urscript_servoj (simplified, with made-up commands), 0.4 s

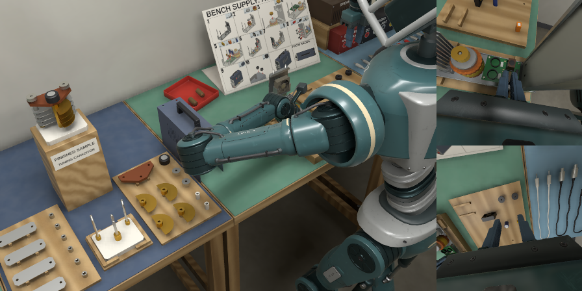R joints 90 58 -87 91 -90 92 -147, 494 -333 157, 0 0 -100, 0 -100 0, 35. L joints 64 49 -91 128 74 -42 -14, 317 19 65, 0 -68 -74, -100 -1 0, 6. Torso joints 451. Base. Camera -459 839 1001, 63 -40 -67, -57 -82 -4
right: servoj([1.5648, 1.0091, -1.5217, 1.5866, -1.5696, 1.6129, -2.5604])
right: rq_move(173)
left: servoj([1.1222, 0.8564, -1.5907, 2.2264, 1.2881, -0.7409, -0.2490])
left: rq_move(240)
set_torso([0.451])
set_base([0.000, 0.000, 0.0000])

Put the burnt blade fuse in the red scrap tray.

right: servoj([1.5650, 1.0101, -1.5216, 1.5885, -1.5697, 1.6127, -2.5596])
left: servoj([1.1306, 0.8608, -1.5838, 2.2368, 1.2968, -0.7480, -0.2443])
left: rq_move(255)
